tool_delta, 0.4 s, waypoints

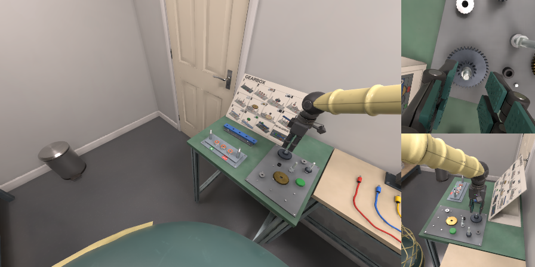R 436 543 500, -1 100 1, -71 0 -71, 36. Camera 641, 0 69 73, 100 0 0

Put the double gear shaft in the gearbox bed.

R504496508500500500500
